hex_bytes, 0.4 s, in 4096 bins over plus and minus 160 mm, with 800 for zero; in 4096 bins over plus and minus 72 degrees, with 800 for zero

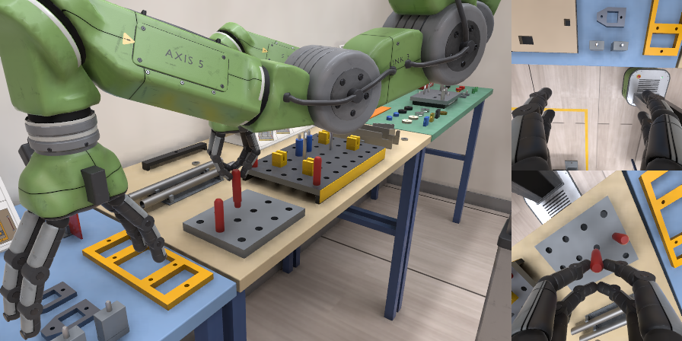R -52 331 815, 0 100 0, -93 0 -36, 14, tips 19 -14 146, 18 15 147, -18 6 143, -18 -7 143. L -178 270 364, 0 100 0, 63 0 78, 126, tips 18 74 147, 18 -74 147, -18 -74 147, -18 74 147. Base. Camera 1322, 0 38 93, 100 1 0

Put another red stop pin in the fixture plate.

59F60D59D800800800FFF800800800800800800800800800800800800800800800800800800000800800800800800800800800800800800800800800800
